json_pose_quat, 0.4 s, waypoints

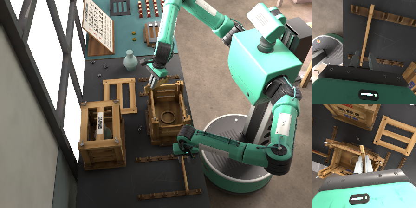R 621 -99 260, 33 8 -94, 24 -97 0, 8. L 600 278 106, 0 0 -100, 96 -27 0, 30. Base. Camera 980 956 1472, -21 -60 -77, -93 36 -2
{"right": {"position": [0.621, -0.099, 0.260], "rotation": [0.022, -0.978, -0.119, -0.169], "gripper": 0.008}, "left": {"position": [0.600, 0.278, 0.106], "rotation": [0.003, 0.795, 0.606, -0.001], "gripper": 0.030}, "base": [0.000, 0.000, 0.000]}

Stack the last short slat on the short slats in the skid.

{"right": {"position": [0.618, 0.002, 0.267], "rotation": [-0.006, -0.984, 0.039, -0.173], "gripper": 0.000}, "left": {"position": [0.610, 0.314, 0.085], "rotation": [0.002, 0.795, 0.607, 0.002]}}
